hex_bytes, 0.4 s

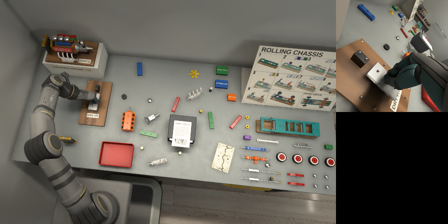R -347 1104 419, 0 100 1, 100 1 -8, 0, tips 12 36 104, 18 41 105, 3 40 104. Base. Camera 1153, 0 95 31, 100 0 0

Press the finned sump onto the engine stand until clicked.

8097FF6EC800800800FFF8008008008008008008008008007FF7FC7FF
